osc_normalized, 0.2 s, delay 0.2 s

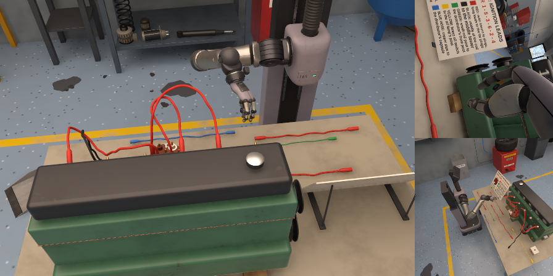R 434 -319 237, 31 -14 -94, 83 52 20, 3, tips 17 32 105, 18 66 106, 4 29 64, -11 66 102. Base. Camera 1353 -483 1102, -69 3 -72, 8 100 -4

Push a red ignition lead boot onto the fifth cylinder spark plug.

[-0.001, -0.003, -0.001, 0.000, 0.000, 0.000, 0.94, 0.000, 0.000, 0.000, 0.000, 0.000, 0.000, 0.000, 0.000, 0.000, 0.000, 0.000, 0.000, -0.062, 0.364, -0.001]
